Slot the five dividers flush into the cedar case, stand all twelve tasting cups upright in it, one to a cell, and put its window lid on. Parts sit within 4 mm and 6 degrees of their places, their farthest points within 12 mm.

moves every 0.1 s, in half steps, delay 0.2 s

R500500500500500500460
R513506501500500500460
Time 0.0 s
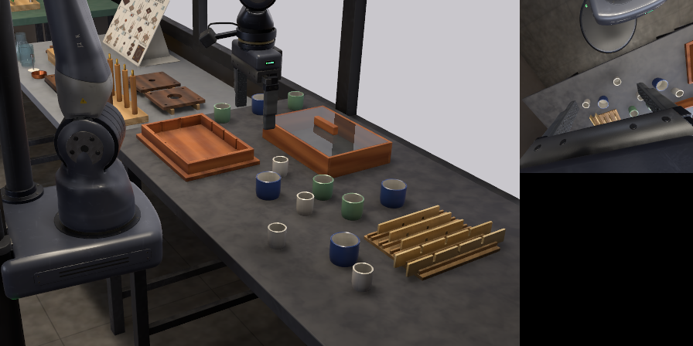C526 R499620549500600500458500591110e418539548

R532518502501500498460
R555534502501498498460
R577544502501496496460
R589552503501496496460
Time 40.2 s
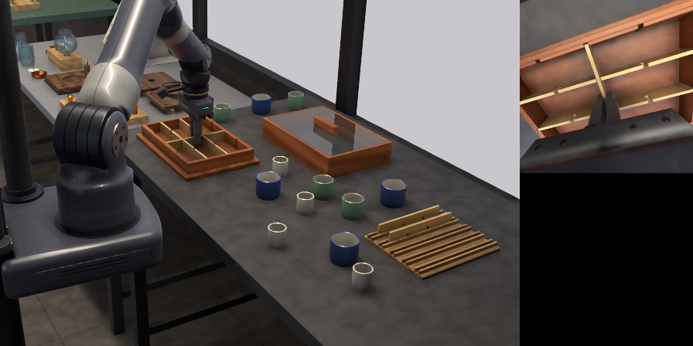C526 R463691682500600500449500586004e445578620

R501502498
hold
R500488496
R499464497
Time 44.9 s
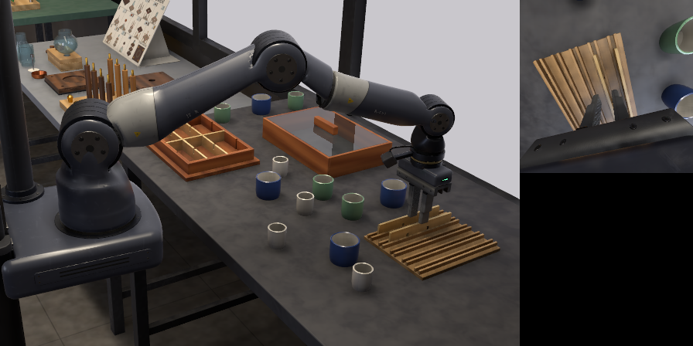C526 R589688575499600500448499585022e510600562

R504522501
R500510500
hold
R498500499
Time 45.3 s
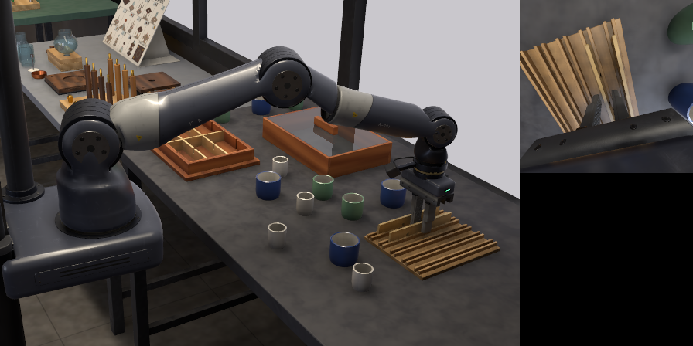C526 R590692576499600500448499585022e512605563

hold
hold
R498498499500500500478
hold
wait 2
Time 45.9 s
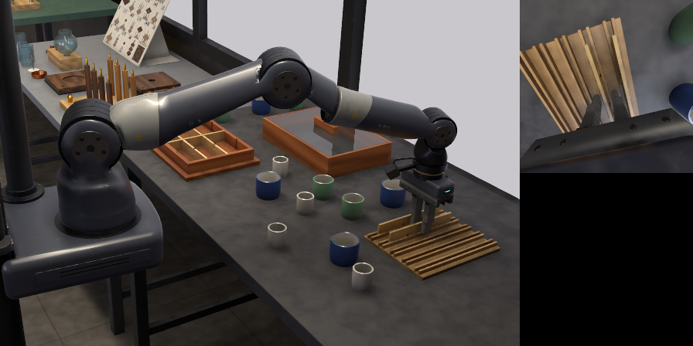C526 R590693576499600500448499585013e512605563

hold
hold
R498494499
R498478499
R498458499
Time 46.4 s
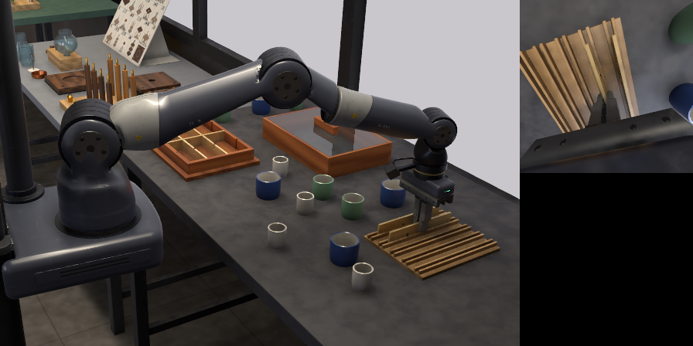C526 R590692576499600500448499585004e512605563

R499442497
R492436503
R467448524
R442466544
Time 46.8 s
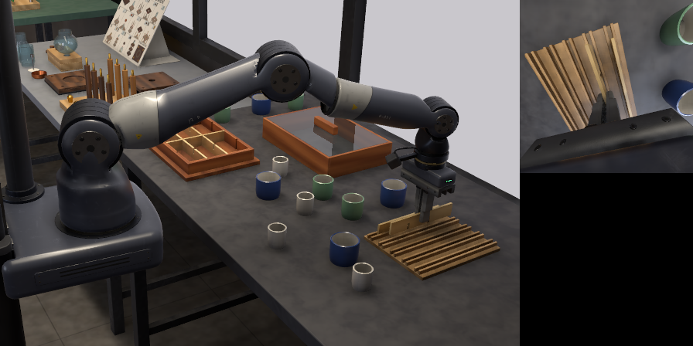C526 R590683576499600500448499585004e510599563

R422484557
R415494563
R413498565
R413498565
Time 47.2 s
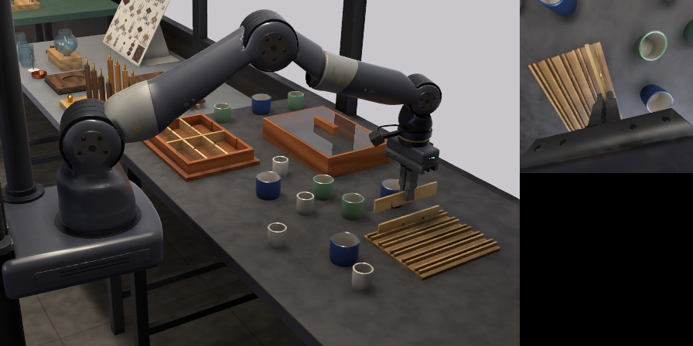C526 R577677586500600500448500585004e500583569

R413498565
R413498565500502500500
R413498565
R415498563
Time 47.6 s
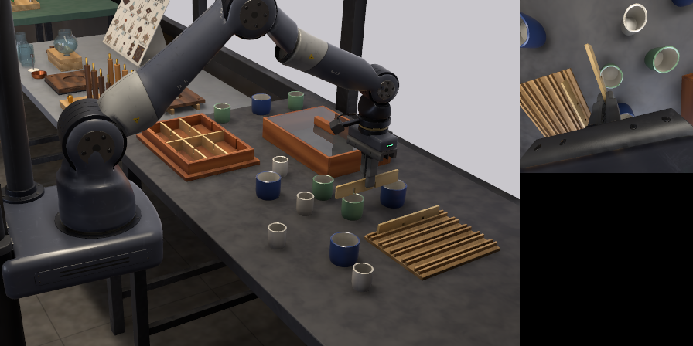C526 R556677602500600500448500586004e490573576

R413498563
R413498563
R413498565
R413498565
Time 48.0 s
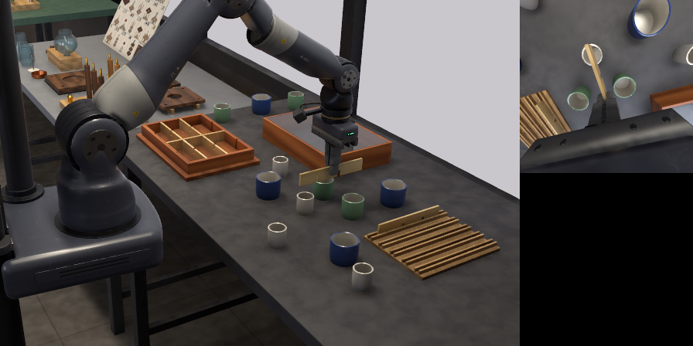C526 R540677614500600500449500586004e481566582

R413498563
R413498563
R413498565
R413498565
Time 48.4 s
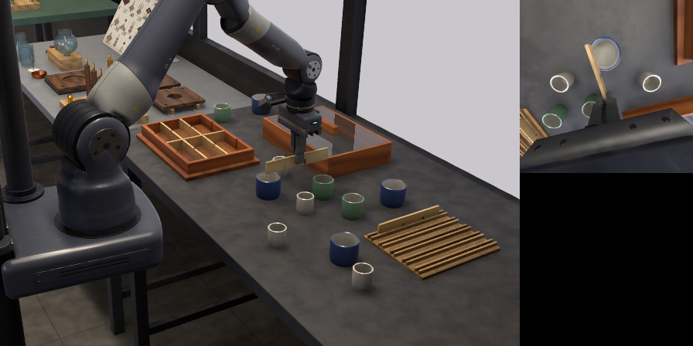C526 R521677628500600500449501586004e471563589

R413498563
R413498563
R413500563
R414500561
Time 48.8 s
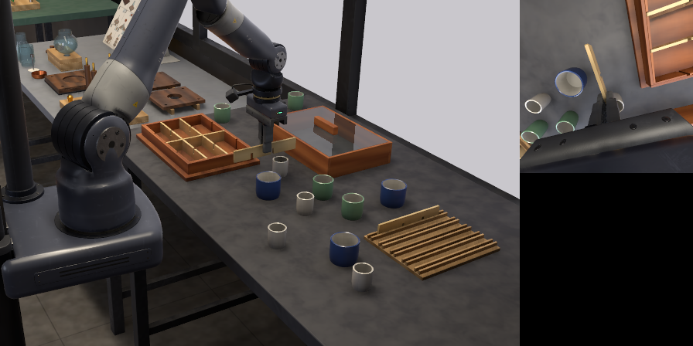C526 R500677645500600499449501586004e462562596

R413498563
R415498563
R421500559
R428504551
